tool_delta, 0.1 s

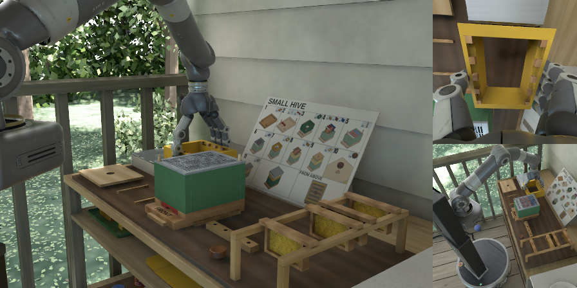R -51 321 1327, 1 100 1, 80 -2 60, 141, tips 0 -83 177, 30 81 179, 0 81 179, -30 81 178. Base. Camera 445, 0 23 97, 100 0 0

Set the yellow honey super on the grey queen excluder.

R497499446500500502485t500522504i500487503m500488502r500487502 B500500500
